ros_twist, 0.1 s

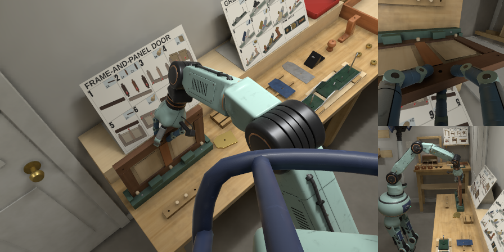R 553 255 1102, -4 44 -90, 18 89 42, 29, tips 0 -22 146, 20 15 146, -17 11 150. Base. Camera 26 263 1890, 56 -11 -82, -32 -94 -10

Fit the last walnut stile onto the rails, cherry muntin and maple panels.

twist: {linear: {x: 0.002, y: 0.006, z: -0.006}, angular: {x: 0.00, y: 0.00, z: 0.00}}
gripper: {position: 0.015}
thumb: {thumb_x: 0.000, thumb_y: 0.000, thumb_z: 0.000}
index: {index_x: 0.000, index_y: 0.000, index_z: 0.000}
middle: {middle_x: 0.000, middle_y: 0.000, middle_z: 0.000}
cmd_vel: {linear: {x: 0.000, y: 0.000}, angular: {z: 0.00}}
